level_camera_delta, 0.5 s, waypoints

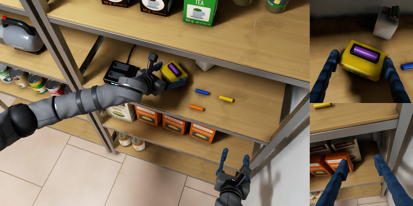R 242 945 304, 30 50 82, 94 0 -34, 57. L 22 848 599, 51 58 63, 77 2 -64, 98. Camera 1722, -4 87 49, 100 4 0

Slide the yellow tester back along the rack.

R501499500500500501500 L460500620502504499482
